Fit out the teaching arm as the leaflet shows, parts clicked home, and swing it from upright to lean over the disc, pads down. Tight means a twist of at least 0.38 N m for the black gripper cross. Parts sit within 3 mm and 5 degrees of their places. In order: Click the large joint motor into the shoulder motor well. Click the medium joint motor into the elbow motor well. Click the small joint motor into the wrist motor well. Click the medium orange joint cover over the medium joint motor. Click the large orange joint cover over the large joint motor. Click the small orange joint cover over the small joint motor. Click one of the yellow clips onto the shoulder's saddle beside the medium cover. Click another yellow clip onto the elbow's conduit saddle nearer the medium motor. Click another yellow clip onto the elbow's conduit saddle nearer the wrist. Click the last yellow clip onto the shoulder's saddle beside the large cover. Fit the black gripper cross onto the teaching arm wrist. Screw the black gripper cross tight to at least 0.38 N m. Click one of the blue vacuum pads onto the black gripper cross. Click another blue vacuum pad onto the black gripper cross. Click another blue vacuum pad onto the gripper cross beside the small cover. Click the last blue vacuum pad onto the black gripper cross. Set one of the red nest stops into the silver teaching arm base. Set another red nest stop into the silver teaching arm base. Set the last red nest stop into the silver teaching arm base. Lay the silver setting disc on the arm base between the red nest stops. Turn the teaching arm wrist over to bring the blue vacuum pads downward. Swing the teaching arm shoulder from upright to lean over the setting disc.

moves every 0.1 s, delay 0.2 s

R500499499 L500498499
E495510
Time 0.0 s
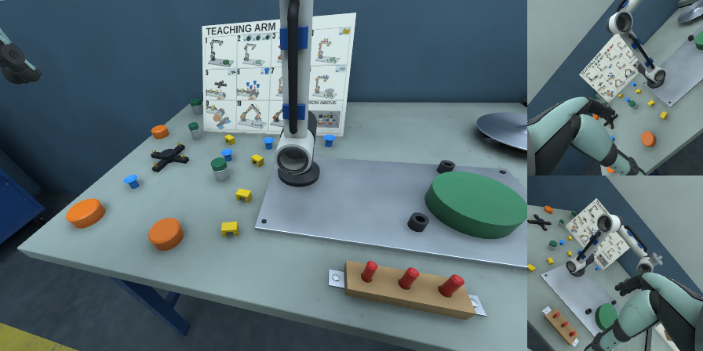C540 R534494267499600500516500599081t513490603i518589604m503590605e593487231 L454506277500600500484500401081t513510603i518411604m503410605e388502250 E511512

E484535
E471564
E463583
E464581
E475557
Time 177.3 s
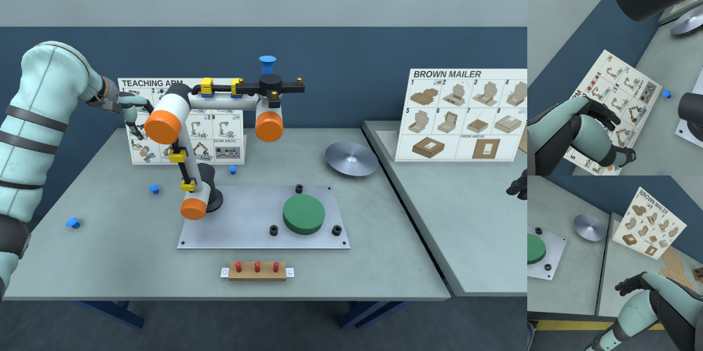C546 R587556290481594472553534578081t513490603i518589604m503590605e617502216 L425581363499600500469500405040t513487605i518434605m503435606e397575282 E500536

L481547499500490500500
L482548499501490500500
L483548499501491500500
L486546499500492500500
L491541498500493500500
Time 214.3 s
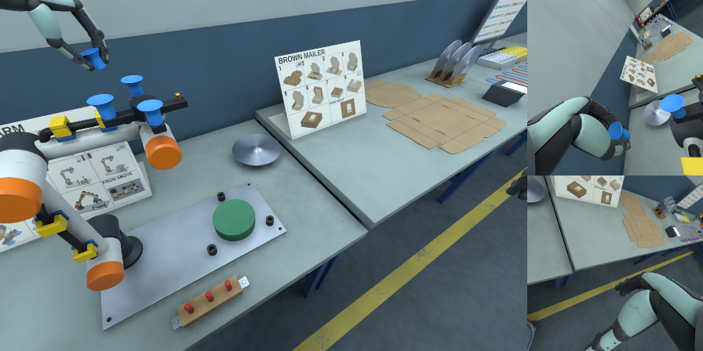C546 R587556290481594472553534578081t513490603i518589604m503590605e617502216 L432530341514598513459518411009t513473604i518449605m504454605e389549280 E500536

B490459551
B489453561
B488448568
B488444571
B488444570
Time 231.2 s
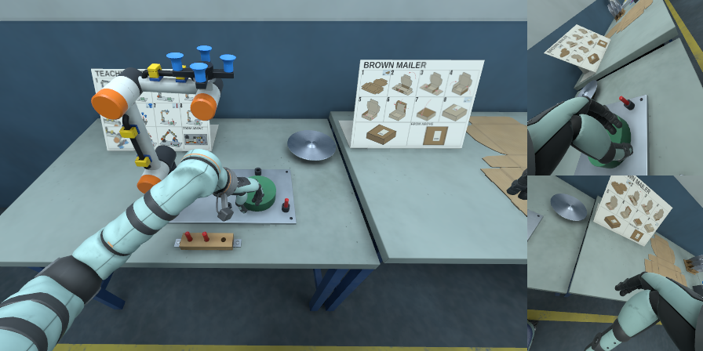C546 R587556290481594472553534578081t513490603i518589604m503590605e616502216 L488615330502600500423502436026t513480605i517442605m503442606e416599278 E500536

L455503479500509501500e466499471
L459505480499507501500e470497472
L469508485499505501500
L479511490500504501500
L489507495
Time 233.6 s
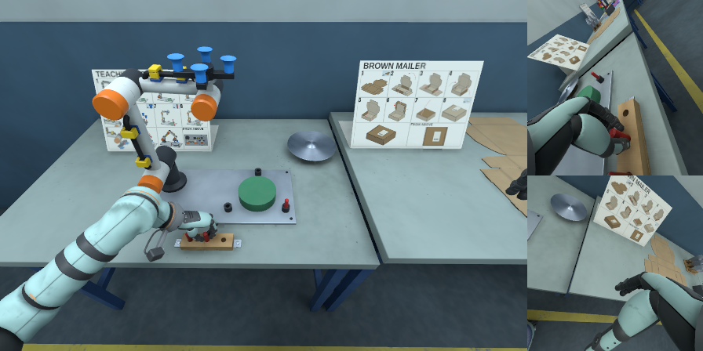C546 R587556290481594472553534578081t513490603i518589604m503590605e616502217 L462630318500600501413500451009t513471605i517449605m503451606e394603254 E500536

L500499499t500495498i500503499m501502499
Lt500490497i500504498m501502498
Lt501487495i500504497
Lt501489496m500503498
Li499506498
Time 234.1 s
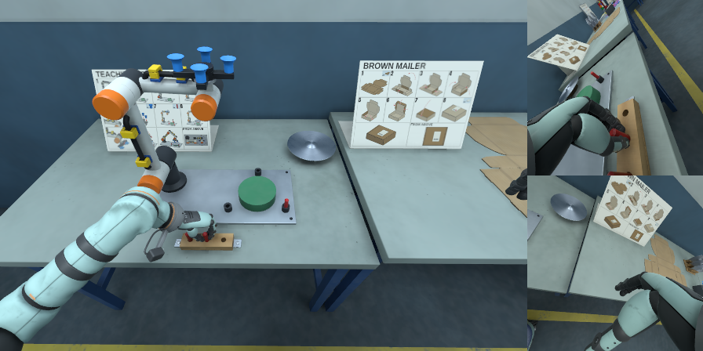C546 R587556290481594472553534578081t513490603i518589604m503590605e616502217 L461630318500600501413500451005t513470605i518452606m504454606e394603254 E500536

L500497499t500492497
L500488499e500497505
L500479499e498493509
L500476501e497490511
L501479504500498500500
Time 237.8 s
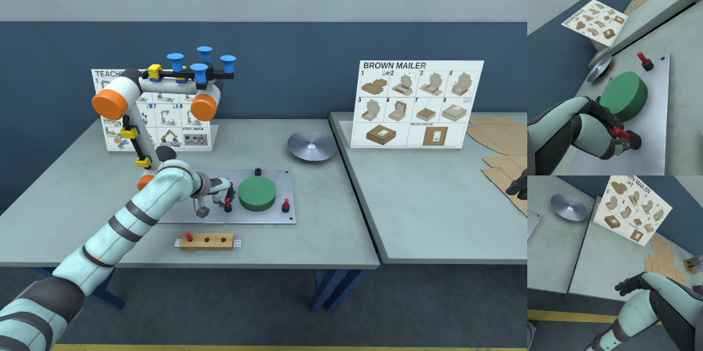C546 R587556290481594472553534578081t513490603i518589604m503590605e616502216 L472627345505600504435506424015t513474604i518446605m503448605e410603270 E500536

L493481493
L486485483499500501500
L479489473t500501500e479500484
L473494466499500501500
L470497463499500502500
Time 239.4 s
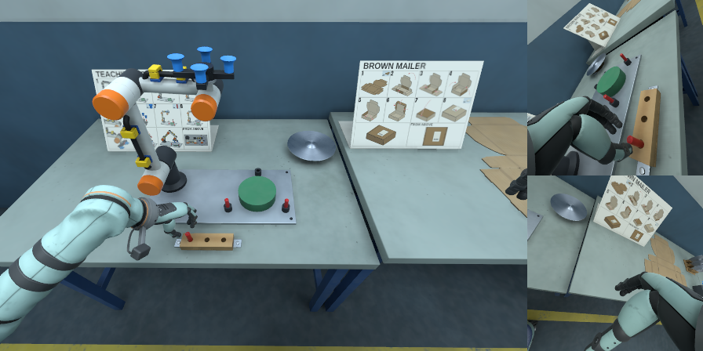C546 R587556290481594472553534578081t513490603i518589604m503590605e617502217 L450621318500600501435501424025t513480604i518442605m503441605e387599249 E500536

L500516499t500497500i500503500m500503500
L499510499t500495500i500505500m500505500
L500503499i500505500m500505500
L500500499t500496500i500505500m500505500
L500500499t500496500i500505500m500505500
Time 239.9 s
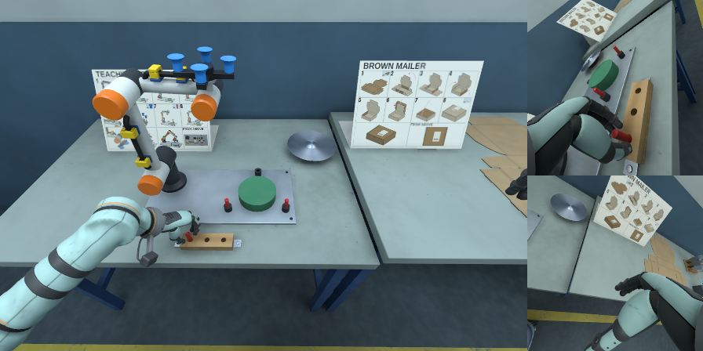C546 R587556290481594472553534578081t513490603i518589604m503590605e617502217 L450630318499600500435500424021t513477604i518444605m503444605e389603246 E500536

Lt500496500i500505500m500505500
L500499499t500496500i500506500m500505500
Lt500496500i500506500m500505500
Lt500501500i500501500m500505500
Lt500499500i500501499m500502500
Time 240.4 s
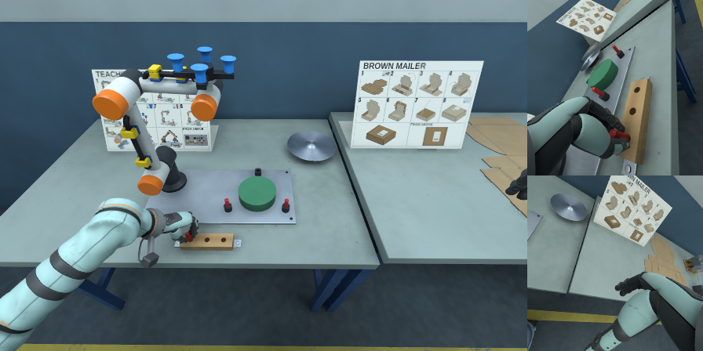C546 R587556290481594472553534578081t513490603i518589604m503590605e617502217 L450630318499600501435500424008t513472605i518451606m503451605e389603246 E500536

Lt500494498i499505498m500501499
Lt501490497i499507498
hold
L500497499m501502499
L500486499
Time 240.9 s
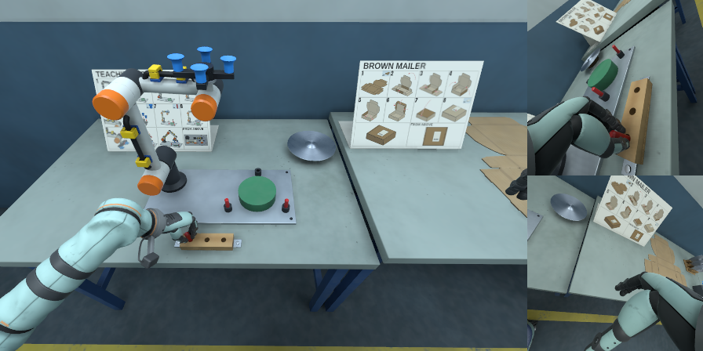C546 R587556290481594472553534578081t513490603i518589604m503590605e617502217 L450630318499600501435500424005t513471605i518454606m503454605e389603246 E500536

L500474500e496490511
L499467502500497500500e496487515
L499465506500493500500e496484520
L498467517499490500500e500484525
L497472525500488500500m500503499
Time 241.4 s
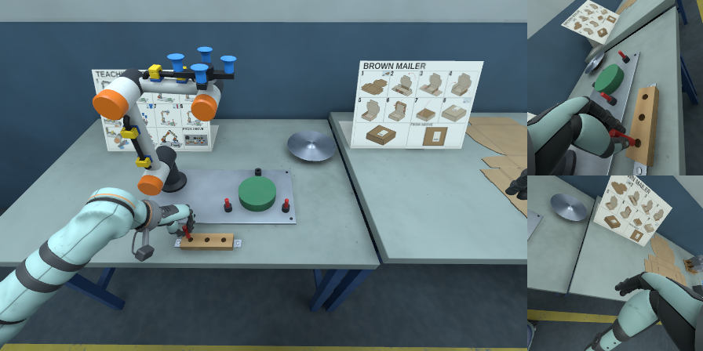C546 R587556290481594472553534578081t513490603i518589604m503590605e617502217 L450621318499600501437500422005t513471604i518454606m504453606e387599250 E500536

L499483517500492500500i500507497m500503498
Lt501491497
L499498499
L499498498501500500500t501490497
Lm500503499
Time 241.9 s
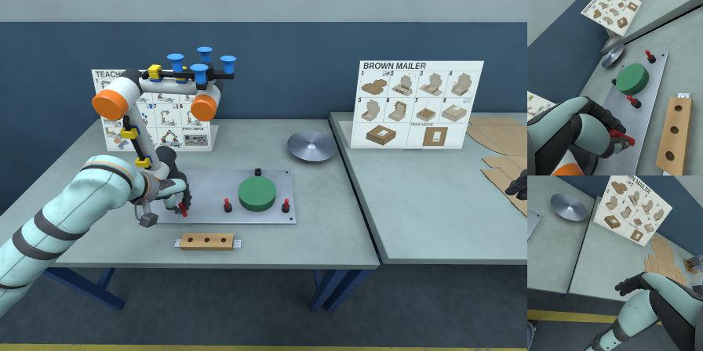C546 R587557290481594472553534578081t513490603i518589604m503590605e616502216 L449610326499600499449499414004t513471604i518454606m504454605e388593259 E500536

B500499500
L500499500 B502493500
B506482500
B510470499
B514459499
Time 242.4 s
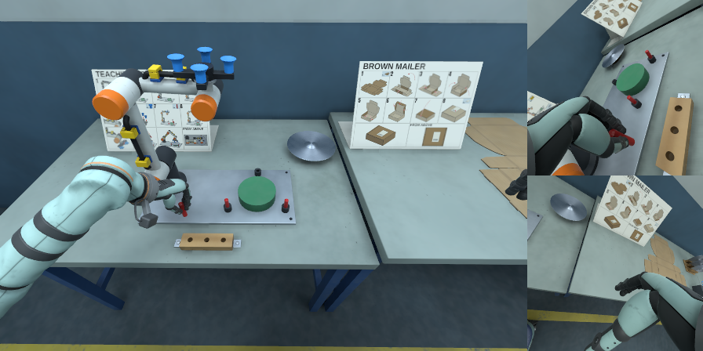C546 R587556290481594472553533578081t513490603i518589604m503590605e618502217 L450610327499600500449500414004t513470604i519454605m503453605e389593260 E500536

B517450499
B519445499
Lt502491497m500505498 B519443499
B519444499
B517448499
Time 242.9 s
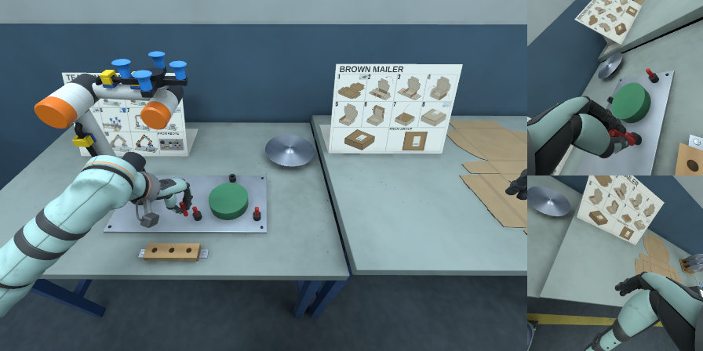C546 R587557290481594472553534578081t513490603i518589604m503590605e617502217 L450610327499600500449500414004t513470604i519454605m503453605e388593260 E500536

B515455499
B512465499
B508477500
B504489500
hold
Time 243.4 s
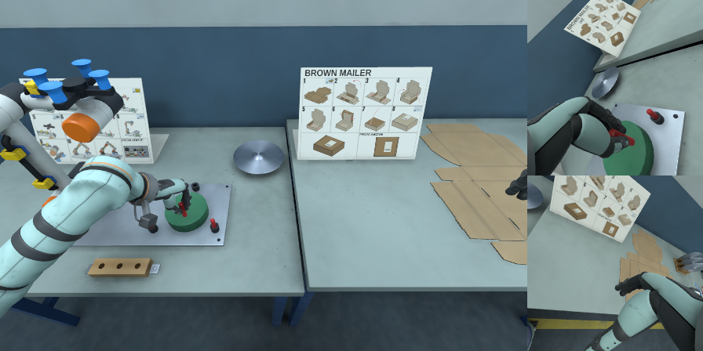C546 R586557290480594472553534578081t513490603i518589604m503590605e615502216 L449610326498600500449499414003t513470604i519454605m503454605e386593259 E500536

hold
hold
hold
hold
hold
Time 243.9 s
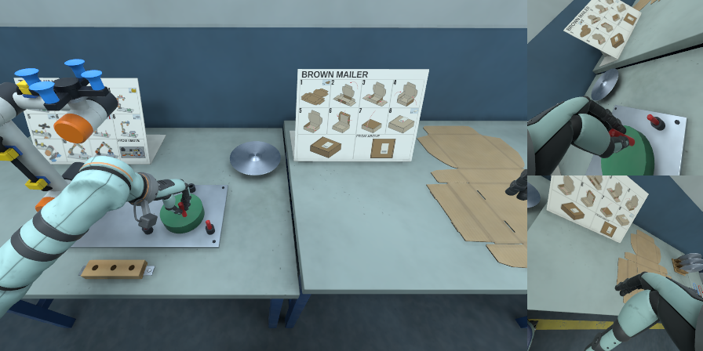C546 R587556290481594472553534578081t513490603i518589604m503590605e617502217 L450610326499600500449500414003t513470604i519454605m503454605e389593260 E500536

hold
hold
L497496514500494500500
L495495529500488500500
L493498536500485500500
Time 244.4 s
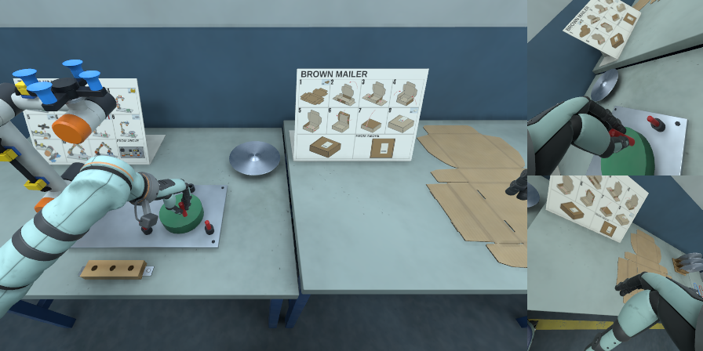C546 R587556290481594472553534578081t513490603i518589604m503590605e617502217 L449610326499600500449500414003t513470604i519454605m503454605e388593259 E500536

L491503538501484500500
L489508538501484500500
L488511537501483500500
L489514537502484500500
L489516536502485500500
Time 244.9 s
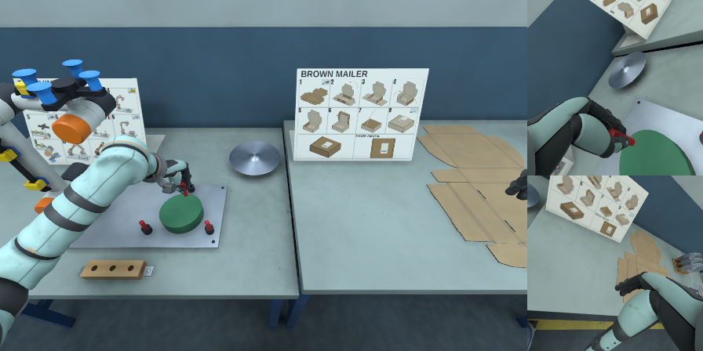C546 R587556290481594472553534578081t513490603i518589604m503590605e616502216 L445611346499600499474499403003t513470604i519454605m503454605e395592269 E500536

L491517529501488501500
L494516520501491501500
L497508510t500491498m501504498
L498501502
L499499499
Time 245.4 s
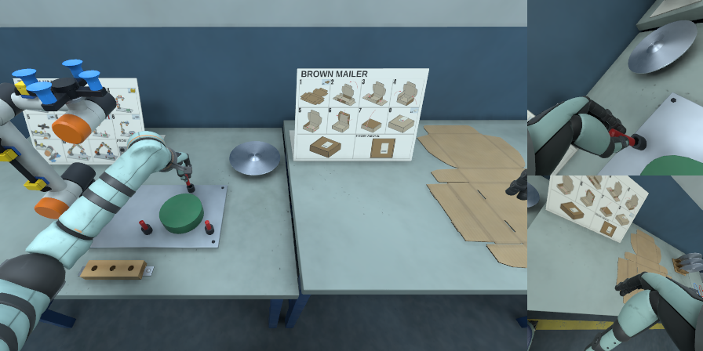C546 R587556290481594472553534578081t513490603i518589604m503590605e616502216 L440621363499600499499499400003t513470604i519454605m503454605e404593276 E500536

hold
hold
hold
L500497500
hold
hold
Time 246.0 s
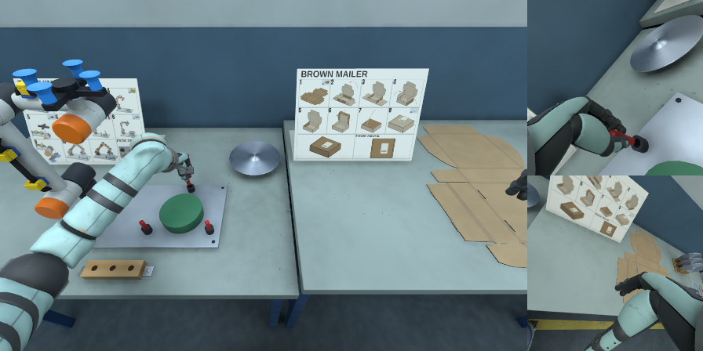C546 R587556290481594472553534578081t513490603i518589604m503590605e616502216 L439622364499600500500500400003t513470605i519455605m503454605e405593277 E500536

hold
L500503499499499499500
L499508499498499498500
L499510499
L500510499
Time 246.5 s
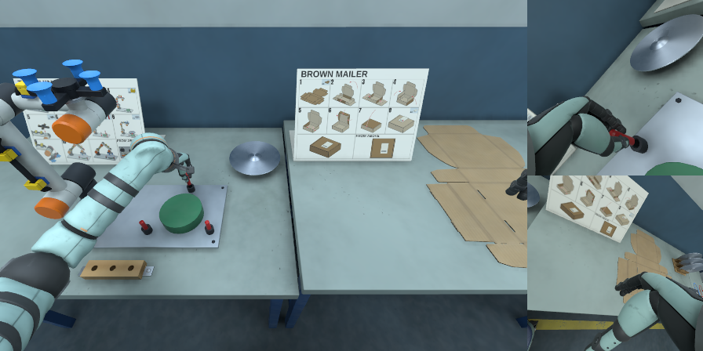C546 R587556290481594472553534578081t513490603i518589604m503590605e616502216 L440623364500600499500499400003t513470605i519455605m503454605e405593277 E500536

L500511498
L499511498
L499506499
hold
hold
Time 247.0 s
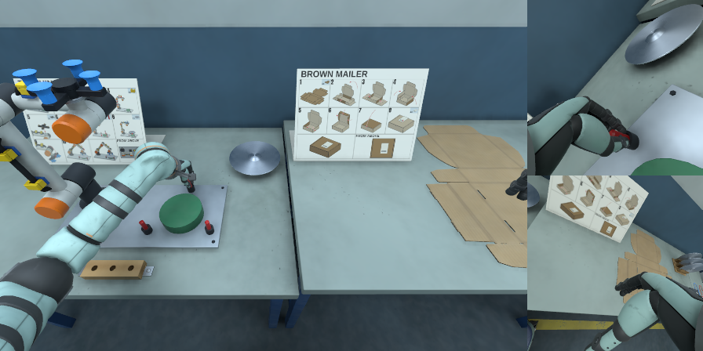C546 R587556290481594472553534578081t513490603i518589604m503590605e616502216 L440629364501600498500498400003t513470605i519455605m503454605e406595276 E500536

hold
Lt500495498i499503499m500502499
L499499499t500499500i500499500m500500501
L499498499t500501500m500499500
L499497499t500502500i500498500m500498500
L499494499t500502500i500498500m500498499
L500491499t500502500i500497500m500497500
L500483499t500507500i500491500m500491500
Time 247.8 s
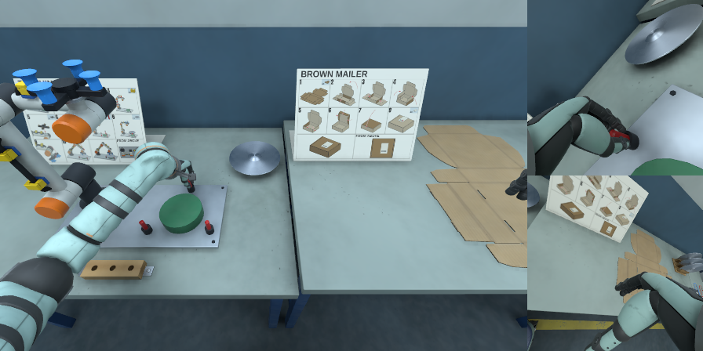C546 R587556290481594472553534578081t513490603i518589604m503590605e616502216 L439629364501600498500498400007t513472605i519453606m503452606e406595276 E500536

L500477499500501500500t500501500i499497500m500497500
L505481499500506504500t500504500i499494500m500495500
L511489500500511508500
L514495500500514510500t500502500i500497500
L515498500500515511500
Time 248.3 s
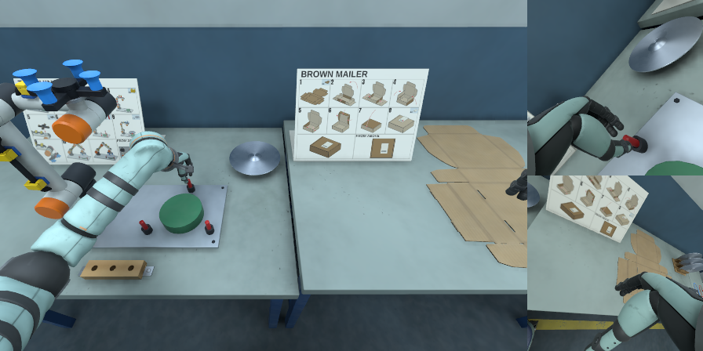C546 R587556290481594472553534578081t513490603i518589604m503590605e617502216 L440621364498600499496499400017t513476605i518446606m503446605e406592278 E500536

L514499499500515511500
L513499499500514511500
L512501499500514511500
L512501499500515510500
L512501498500515510500
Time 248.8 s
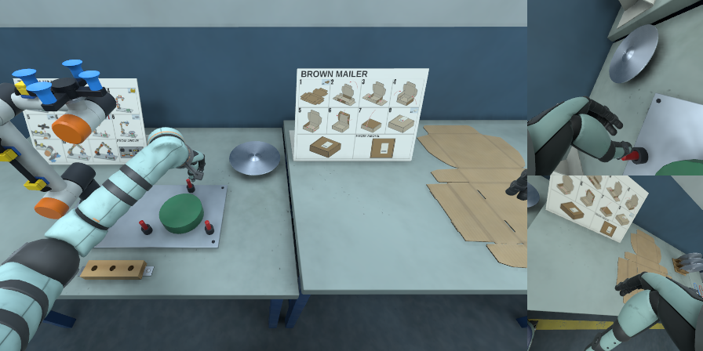C546 R587556290481594472553534578081t513490603i518589604m503590605e616502216 L447620365477597502470495405022t513478605i518443606m503444605e409589282 E500536

L512501498500515511500
L511501499500515511500
L510501499500514510500
L511501499500514510500
L511501498500515511500
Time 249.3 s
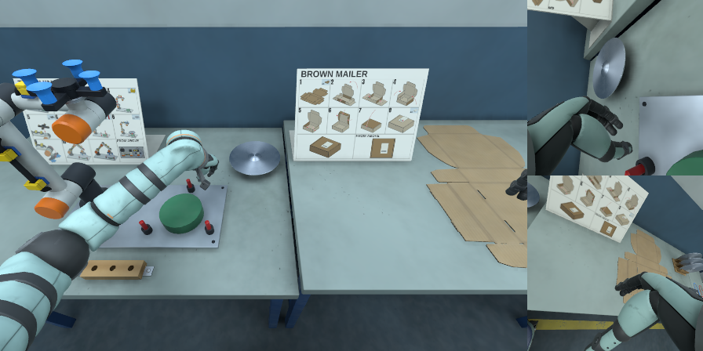C546 R587556290481594472553534578081t513490603i518589604m503590605e616502216 L454622365458590511446485417022t513478605i518443606m503444605e413588285 E500536

L510501498500515511500
L510501498500515510500
L509502498500515510500
L508502499500513510500
L505500499500508506500
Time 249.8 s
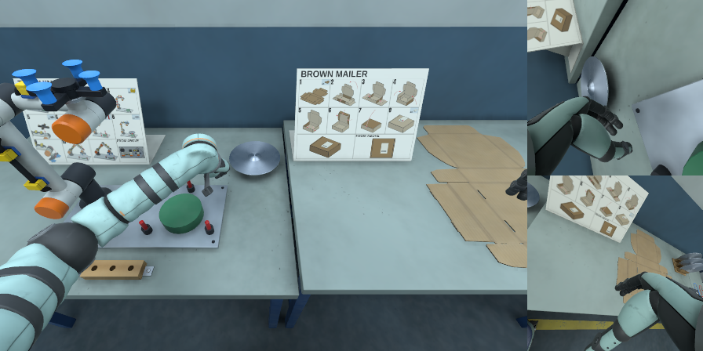C546 R587556290481594472553534578081t513490603i518589604m503590605e616502216 L459623365446580525429472436022t513478605i518443606m503444605e416586287 E500536

hold
hold
L499498499500500500500
L500499499500501501500
L504500499500506505500
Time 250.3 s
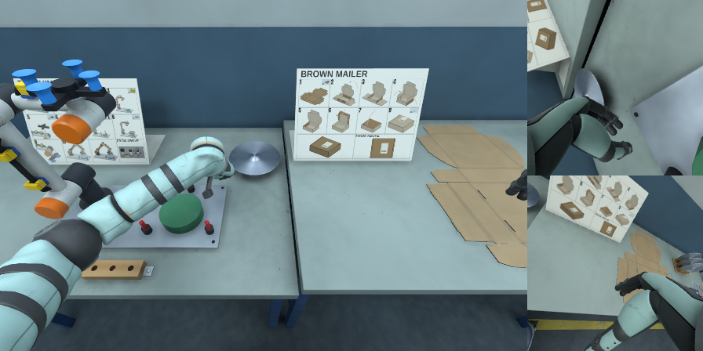C546 R587556290481594472553534578081t513490603i518589604m503590605e616502216 L462624365442575532424465445022t513478605i518443606m503444605e418585288 E500536

L508501498500512509500
L509501498500515510500
L509501498500515510500
L508501498500515511500
L508502498500515511500
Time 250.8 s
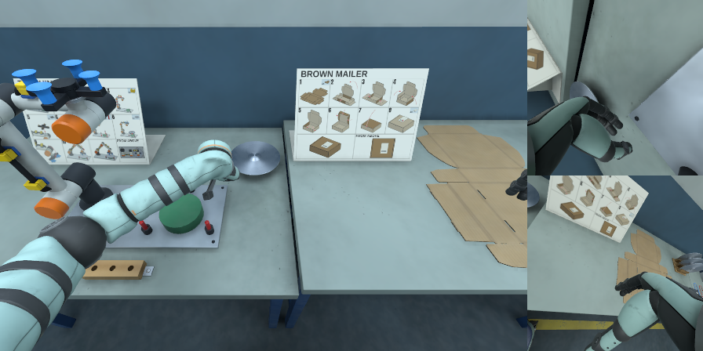C546 R587556290481594472553534578081t513490603i518589604m503590605e616502216 L465624365439567543421454460022t513478605i518443606m503444605e419585289 E500536

L509502499500514511500
L509502499500514510500
L508502498500515510500
L508502498500515511500
L508501499500515511500
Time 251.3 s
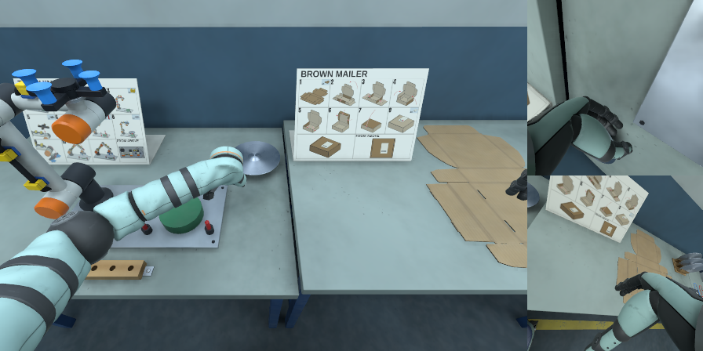C546 R587556290481594472553534578081t513490603i518589604m503590605e616502216 L470626366441554561424437482022t513478605i518443606m503444605e423583291 E500536

L508501499500515510500
L508502498500515510500
L508502498500514511500
L508501499500514511500
L508501500500515511500
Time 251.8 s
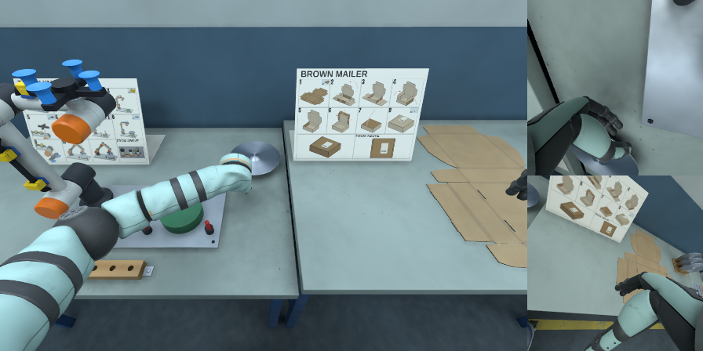C546 R587556290481594472553534578081t513490603i518589604m503590605e616502216 L476628366451542576437422503022t513478605i518443606m503444605e425582292 E500536

L508502499500515511500
L509502499500515510500
L509501500500515510500
L509501500500515511500
L509502500500514511500
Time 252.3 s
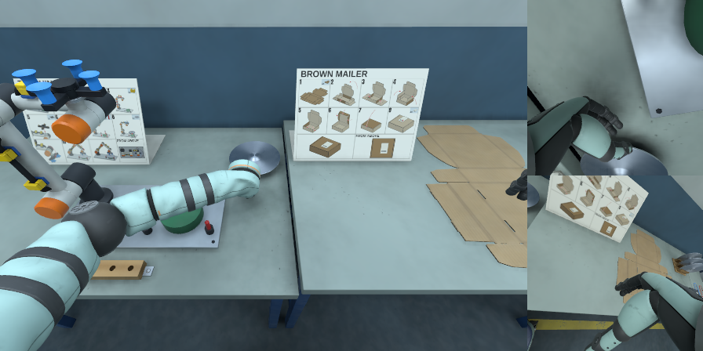C546 R587556290481594472553534578081t513490603i518589604m503590605e616502216 L481629367467534588458411518022t513478605i518443606m503444605e428580294 E500536

L509502500500514510500
L509502501500515510500
L510502502500515511500
L509502504500515511500
L508501506500514510500
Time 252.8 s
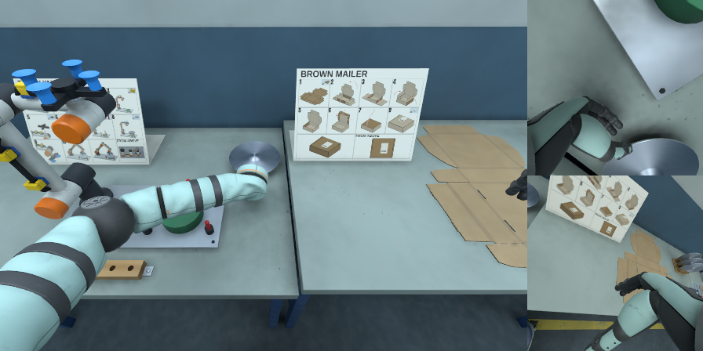C546 R587556290481594472553534578081t513490603i518589604m503590605e616502216 L487631368485529595481405526022t513478605i518443606m503444605e432579295 E500536

L504499503500508506500
L500499500
Lm501498500
hold
L499499501
L498499511501500499500m500497500
